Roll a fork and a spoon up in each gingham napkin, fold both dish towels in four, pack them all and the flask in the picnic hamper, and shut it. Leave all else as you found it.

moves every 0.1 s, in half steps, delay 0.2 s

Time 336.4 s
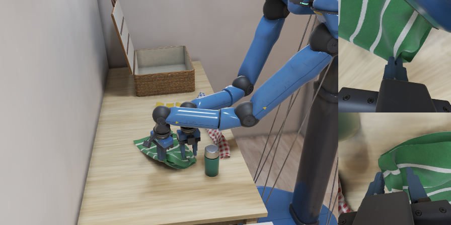C531 R506726526498600500402498478048e573666573 L477715511491599511562514423003e561656497

R500512500
hold
hold
hold
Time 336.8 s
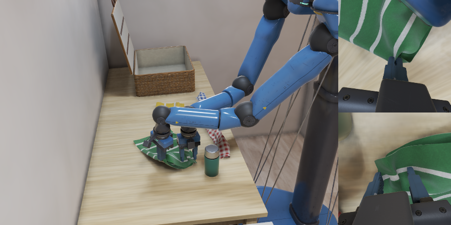C531 R506731526497600499403497478048e573666573 L477715511491599511562514423003e561656497

R500502500
R500504500
R500504500
R500506500
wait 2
R500506500501500501497
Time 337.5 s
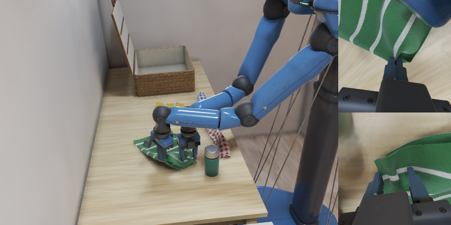C531 R506731526497600499403497478048e573666573 L477715511491599511562514423003e561656497

hold
hold
R500506500500500500497
hold
R499508501499500501497
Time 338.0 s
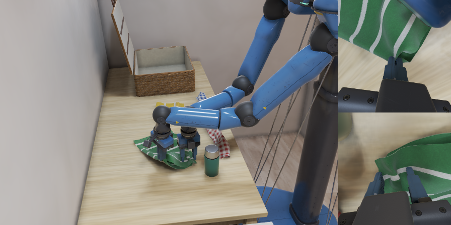C531 R506731526497600499403497478043e573666573 L477715511491599511562514423003e561656497

hold
R499506501501500501497
hold
R500508500501500501497
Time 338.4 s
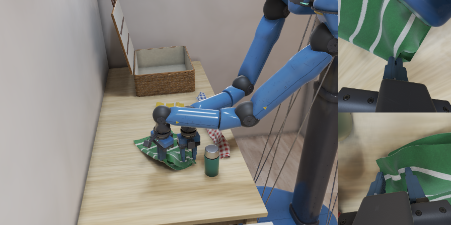C531 R506731526497600499403497478038e573666573 L477715511491599511562514423003e561656497

hold
R499506501500500500497
hold
R499506501501500501497
